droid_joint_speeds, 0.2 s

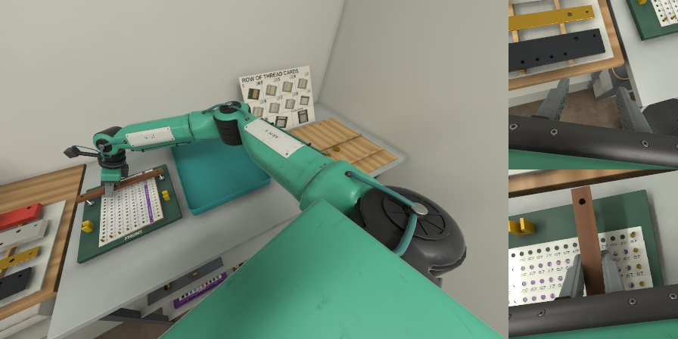R joints 87 6 -98 61 -72 54 -32, 718 120 856, 8 51 -86, 99 -17 -1, 21. L joints 64 101 -69 126 -81 45 -13, 467 434 933, 50 -35 -79, -57 -82 0, 60. Torso joints 553. Base. Head -39 46. Camera 117 -48 1344, 53 -44 -72, -63 -77 0

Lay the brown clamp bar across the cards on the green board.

[-0.02, 0.00, -0.01, 0.01, -0.01, -0.02, 0.00, 0.89, 0.00, 0.00, 0.00, 0.00, 0.00, 0.00, 0.00, 0.45, 0.000, 0.000, 0.000, 0.00, 0.00, 0.00]
